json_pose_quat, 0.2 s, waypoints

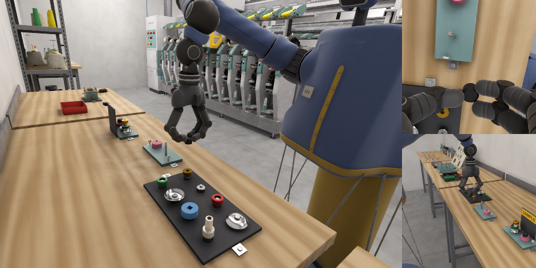R 632 19 94, -1 0 -100, -92 -39 1, 12, tips 0 -18 158, 15 17 161, -15 15 159. Camera 770 657 365, -25 -90 -36, -97 25 5
{"arm": {"position": [0.632, 0.019, 0.094], "rotation": [0.001, 0.833, -0.553, -0.002], "gripper": 0.012, "thumb": [0.000, -0.018, 0.158], "index": [0.015, 0.017, 0.161], "middle": [-0.015, 0.015, 0.159]}}

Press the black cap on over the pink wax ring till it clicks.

{"arm": {"position": [0.661, -0.029, 0.094], "rotation": [0.002, 0.832, -0.555, 0.004], "gripper": 0.000, "thumb": [0.000, -0.008, 0.152], "index": [0.015, 0.005, 0.154], "middle": [-0.015, 0.008, 0.155]}}
